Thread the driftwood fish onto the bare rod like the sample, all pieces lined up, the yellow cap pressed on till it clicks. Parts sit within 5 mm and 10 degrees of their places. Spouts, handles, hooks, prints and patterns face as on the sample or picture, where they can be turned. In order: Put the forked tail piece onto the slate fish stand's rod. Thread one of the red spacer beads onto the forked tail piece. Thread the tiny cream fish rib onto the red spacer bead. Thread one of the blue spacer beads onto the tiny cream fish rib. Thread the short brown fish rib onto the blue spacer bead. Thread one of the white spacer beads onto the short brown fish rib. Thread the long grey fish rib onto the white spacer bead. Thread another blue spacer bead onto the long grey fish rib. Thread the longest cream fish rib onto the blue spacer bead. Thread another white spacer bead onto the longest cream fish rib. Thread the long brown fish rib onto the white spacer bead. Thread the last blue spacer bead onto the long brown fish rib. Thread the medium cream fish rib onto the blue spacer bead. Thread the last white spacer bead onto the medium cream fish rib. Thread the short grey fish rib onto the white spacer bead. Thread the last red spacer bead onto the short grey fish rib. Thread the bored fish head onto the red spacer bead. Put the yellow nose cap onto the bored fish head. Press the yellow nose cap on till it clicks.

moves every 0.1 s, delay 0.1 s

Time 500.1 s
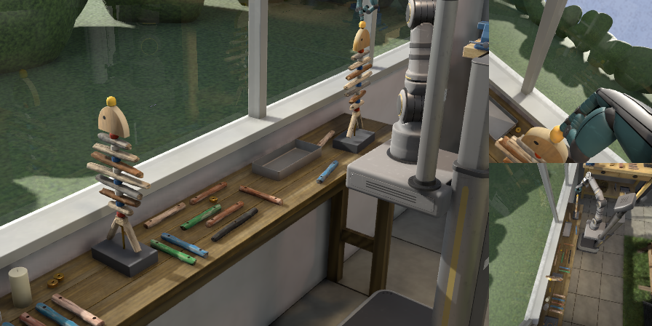C525 R601626801485597479418499557000t518537568i514540605m505536562e629605724

R499508501
R500510501
R500512501
R500514500i500502501
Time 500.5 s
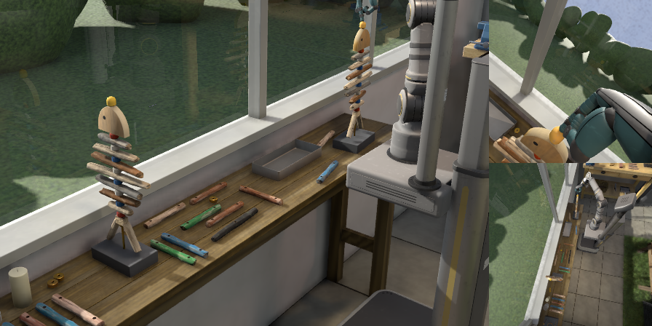C525 R600626801484597480418499557000t518537568i515538604m505536562e629605724

R499516500
R499517501i499505502
Ri498509503
Ri498512505
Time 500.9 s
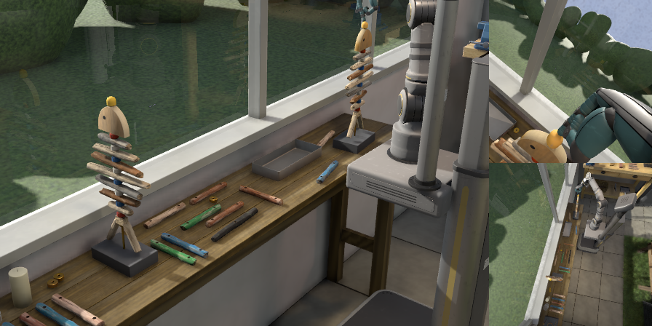C525 R600627801485597480418498557000t518536568i516530601m505536562e629605724

hold
Ri497515505
Ri497515506
R499512500i496518508
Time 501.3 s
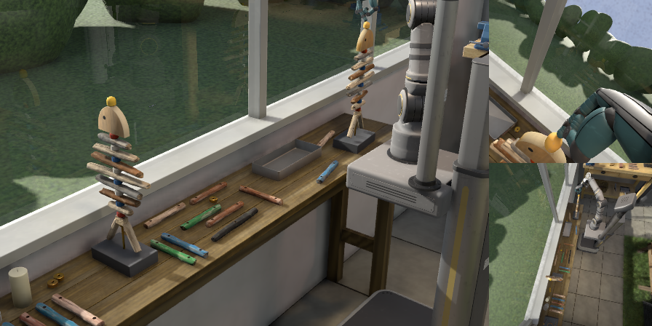C525 R601627801485597480418499557000t518537568i517526597m505536562e629605724

R500506499499500500500i496521510
R500499499i495523511
R500491499i495525510
R500485499i496522507
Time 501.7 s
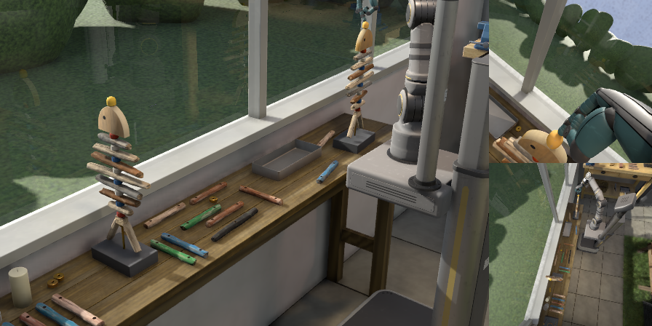C525 R601626801486597479418501557000t518537568i514542605m505536562e629605724

R500480498i497516503
R502476494i500500501
R505479484i501491498
R509483472
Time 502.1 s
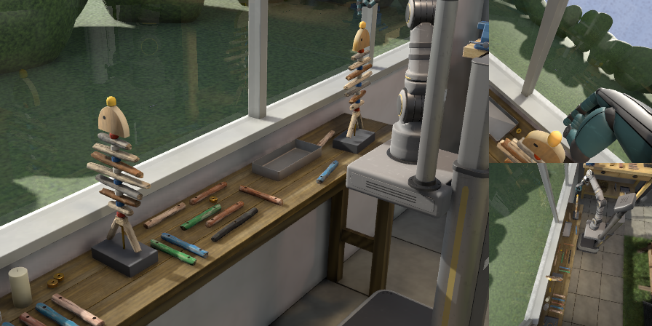C525 R601619799485597479418500557000t518537568i513552607m505536562e629605725

R512488460i501493499
R514491454
R514495455i501496499
R513497460e495501464
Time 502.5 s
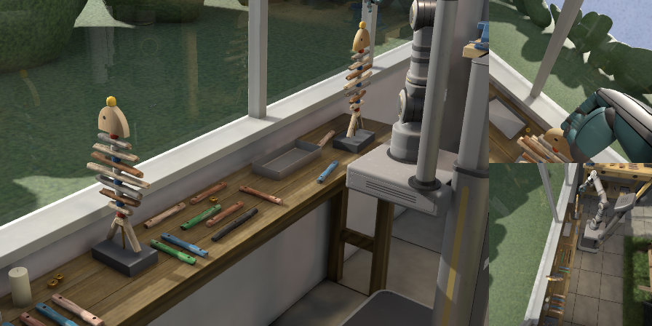C525 R606615783485597479418500557000t518537568i514543605m505536562e629604710

R510499469
R507500477
R504500487
hold
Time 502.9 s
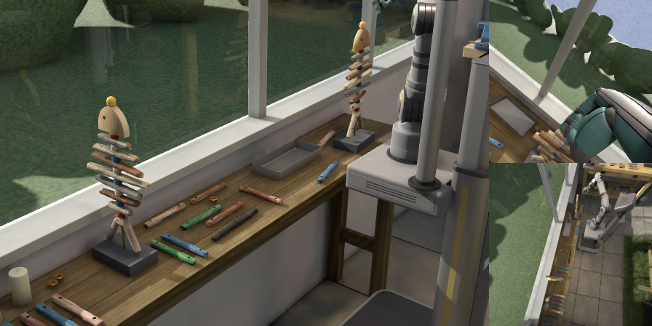C525 R609615774485597479418500557000t518537568i515541605m505536562e628604703

hold
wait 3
Rt500500502i499502501
Rt499498515i498514503
Rt498484532i498531503
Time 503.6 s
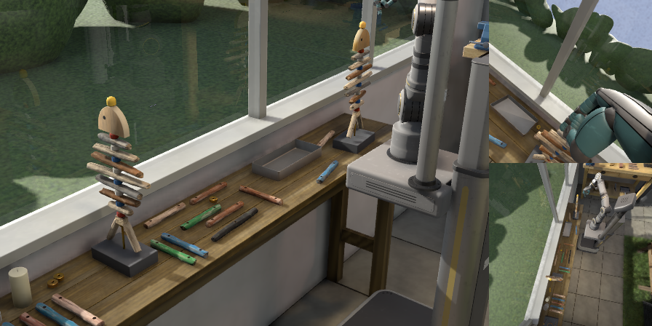C525 R609615773485597479418500557000t518537568i514542605m505536562e628604702

Rt496464533i499541499
Rt496456520i500534496
Rt498469506
Rt499484499
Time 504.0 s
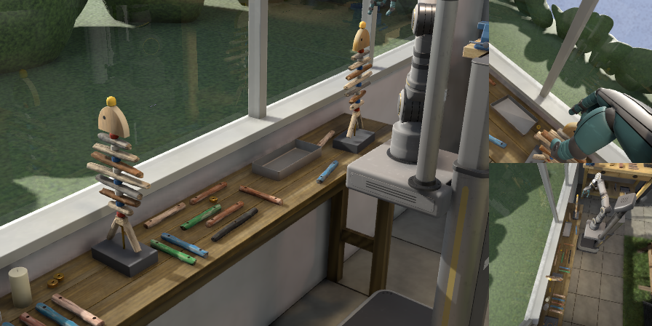C525 R609615773485597479418500557040t514506605i513581606m505536562e628604702

Rt500494498
hold
hold
hold
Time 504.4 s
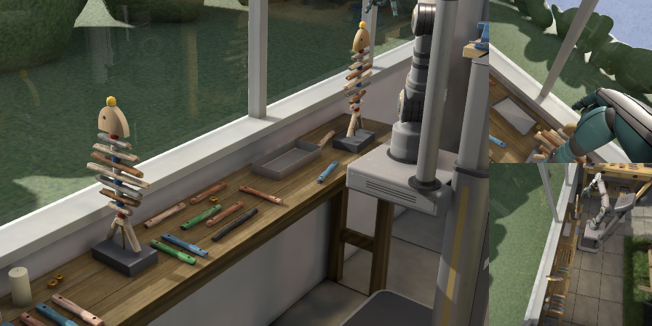C525 R609615773485597479418500557059t513490603i513587604m505536562e628604702

hold
hold
hold
hold
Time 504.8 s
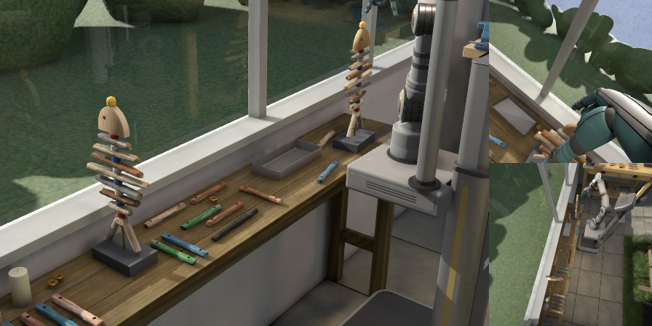C525 R609615773485597479418500557059t513490603i513587604m505536562e628604702

hold
hold
hold
hold
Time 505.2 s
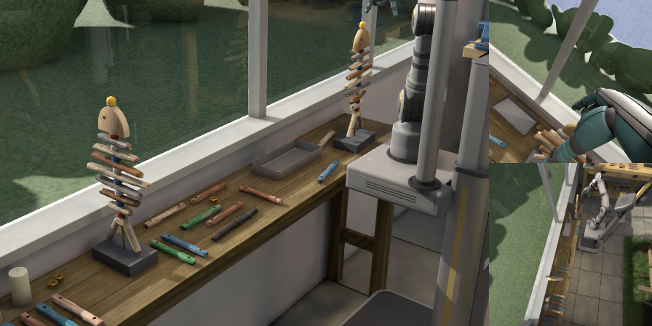C525 R609615773485597479418500557059t513490603i513587604m505536562e628604702

done
